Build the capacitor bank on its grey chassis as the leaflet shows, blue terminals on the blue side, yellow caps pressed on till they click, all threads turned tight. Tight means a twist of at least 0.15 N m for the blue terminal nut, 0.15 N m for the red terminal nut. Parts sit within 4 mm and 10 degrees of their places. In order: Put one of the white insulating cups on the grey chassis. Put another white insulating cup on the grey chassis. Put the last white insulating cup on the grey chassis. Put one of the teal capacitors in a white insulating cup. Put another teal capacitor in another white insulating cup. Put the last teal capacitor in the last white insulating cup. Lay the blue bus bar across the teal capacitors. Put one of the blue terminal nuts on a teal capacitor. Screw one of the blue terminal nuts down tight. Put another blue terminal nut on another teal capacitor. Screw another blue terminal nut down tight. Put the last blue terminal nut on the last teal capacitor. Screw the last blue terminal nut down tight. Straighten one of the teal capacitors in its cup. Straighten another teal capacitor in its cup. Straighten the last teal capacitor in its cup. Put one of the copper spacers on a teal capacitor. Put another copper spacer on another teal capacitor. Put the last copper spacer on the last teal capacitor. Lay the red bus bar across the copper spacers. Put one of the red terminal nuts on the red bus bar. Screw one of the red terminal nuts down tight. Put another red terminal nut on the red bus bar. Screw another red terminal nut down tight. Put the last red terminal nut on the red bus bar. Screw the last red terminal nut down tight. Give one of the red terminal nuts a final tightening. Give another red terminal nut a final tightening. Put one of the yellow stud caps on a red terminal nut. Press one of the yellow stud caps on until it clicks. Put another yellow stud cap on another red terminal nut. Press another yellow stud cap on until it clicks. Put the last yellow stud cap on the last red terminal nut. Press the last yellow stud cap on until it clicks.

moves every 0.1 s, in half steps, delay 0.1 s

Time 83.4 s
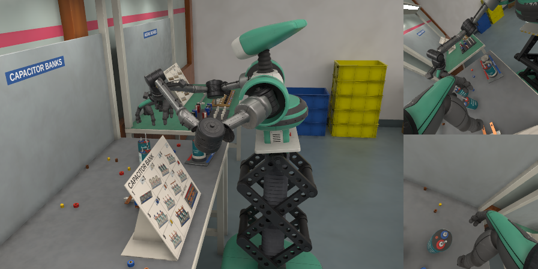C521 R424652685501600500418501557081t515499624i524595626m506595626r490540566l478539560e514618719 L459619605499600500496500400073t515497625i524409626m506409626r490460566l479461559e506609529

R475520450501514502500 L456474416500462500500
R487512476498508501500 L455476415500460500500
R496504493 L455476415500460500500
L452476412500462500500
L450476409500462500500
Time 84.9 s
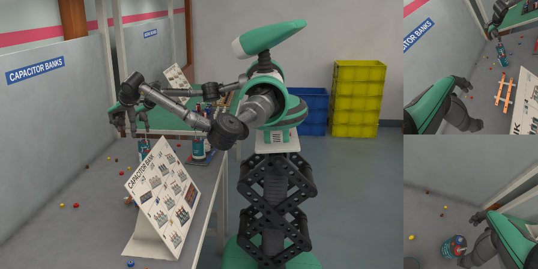C521 R420655678500600500421500562081t515499624i524595626m506595626r490540566l478539560e510618711 L431612551500600501564500423073t515497625i524409626m506409626r490460566l479461559e516602519

hold
hold
R507512502
R514528504
R514538504e509514513
R508538503500502500500
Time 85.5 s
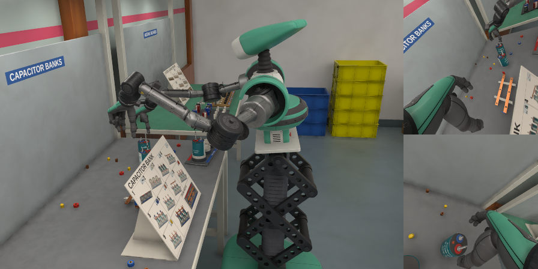C521 R422658679500600499421500562081t515499624i524595626m506595626r490540566l478539560e512620713 L431612551500600500564500423073t515497625i524409626m506409626r490460566l479461559e516602519

R505540503
R504542502
R503540500
R502540499
R502536499
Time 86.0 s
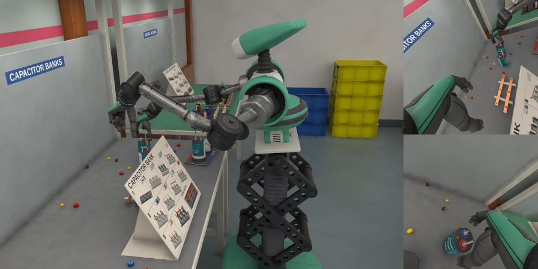C521 R423668679500600500422500563081t515499624i524595626m506595626r490540566l478539560e513623713 L431612551500600500564500423073t515497625i524409626m506409625r490460566l479461559e516602519

R500530500
R500518500
hold
hold
Rt500503500i500498500m500498500
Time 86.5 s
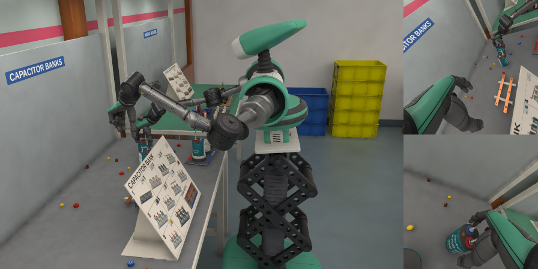C521 R423674679500600500422500563081t515499624i524595626m506595626r490540566l478539560e514626712 L431612551500600500564500423073t515497625i524409626m506409625r490460566l479461559e516602519

Rt500509500i500492500m500492500
Rt500512500i500489500m500488500
Rt500512500i500489500m500488500
Rt500511500i500489500m500488500
Rt500503500i499499500m500498499
Rt501515499i499495500m500495499r500500498l500500498
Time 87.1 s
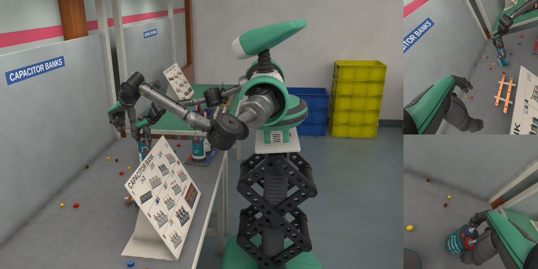C521 R423674679500600500422500563059t515509624i524583626m506583626r490540566l478539560e514626712 L430612551500600500564500423073t515497625i524409626m506409626r490460566l479461559e516602519

Rt502527496i499490499m500490497r500500497l501500497
Rt502530495i499487499m500487497r500500497
Rt502530494i499484498m500484496r500500497l501501497
Rr500500497
Rr500500497l500500498
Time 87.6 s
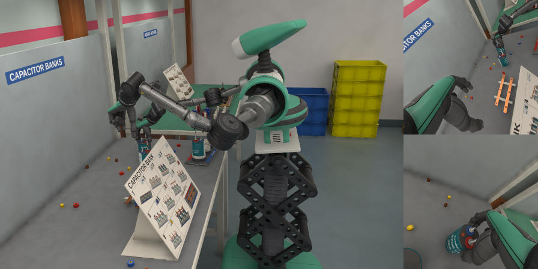C521 R423674679500600500422500563057t515511624i524583626m506583625r490540563l479539556e514626712 L431612551500600500564500423073t515497625i524409626m506409625r490460566l479461559e516602519

Rr500500497l500500498
hold
Rr500501497l500501498
hold
hold
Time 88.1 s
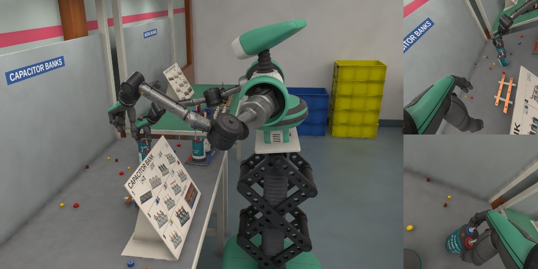C521 R423674679500600500422500563056t515512624i524583626m507583625r490540558l479540553e514626712 L431612551500600500564500423073t515497625i524409626m506409626r490460566l479461559e516602519

Rr499501499l500501499
hold
R503498500
Rr500502499
hold
R500498500
R500484500
R500462500
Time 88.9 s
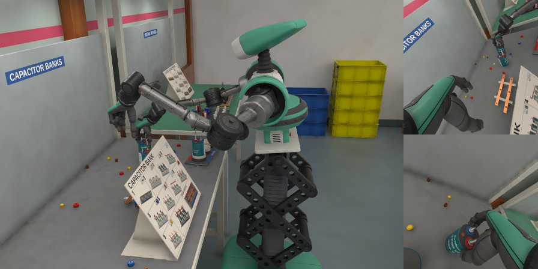C521 R423674679500600500422500563056t515511624i524583626m507583625r490543556l478542551e514626712 L430612551500600500564500423073t515497625i524409626m506409626r490460566l479461559e516602519

R504446502501494502500
R511444504501482502500 L503498500
R523454509501472502500e516486549
R533462514500464500500
R541472517500460500500
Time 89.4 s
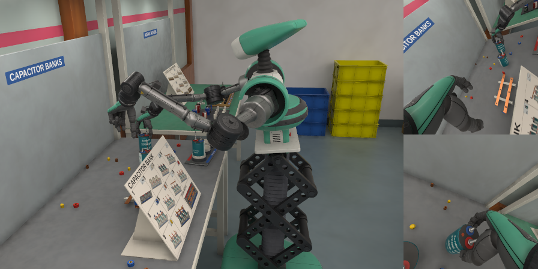C521 R426663680499600500414499551056t515511624i524583626m507583625r490543556l478542551e517623721 L431612551500600500564500423073t515497625i524409626m506409626r490460566l479461559e517602519

R544478517500460500500
R544482517500460500500
R543486516500460500500
R542488514500460500500
R542488514500460500500
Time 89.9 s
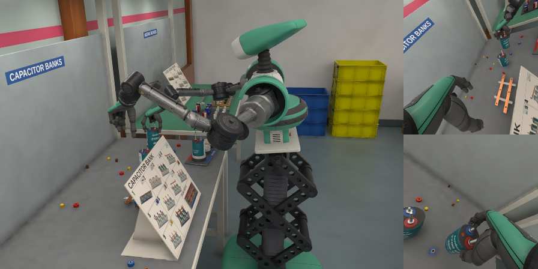C521 R436659684500600500402500521056t515511624i524583626m507583625r490543556l478542551e525623734 L431612551500600500564500423073t515497625i524409626m506409626r490460566l479461559e517602519

R540490516500460500500e542486546
R540490516500460500500
R537490515500460500500
R539492514500460500500
R537494515500462500500
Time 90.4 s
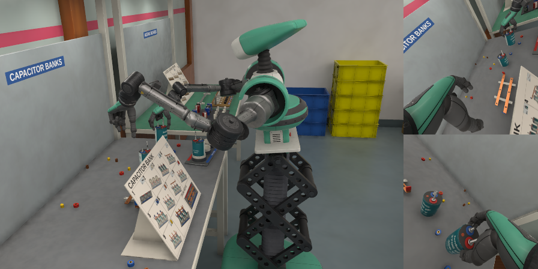C521 R446657688499600500401499486056t515511624i524583626m507583625r490543556l478542551e536620745 L431612551500600500564500423073t515497625i524409626m506409626r490460566l479461559e516602519

R537494515500460500500
R536492514500460500500
R536494514500460500500
R536494514500460500500
R536494514501460502500t503530494
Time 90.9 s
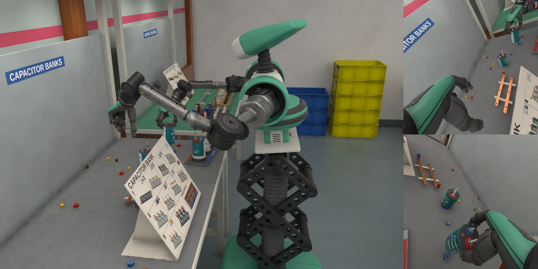C521 R456657692499600500414499449056t515511624i524583626m507583625r490543556l478542551e547617752 L431612551500600500564500423073t515497625i524409626m506409626r490460566l479461559e516602519

R536494514501460502500
R536496514500460500500
R536496514502460499500
R536496514502460499500
R536496514500460500500
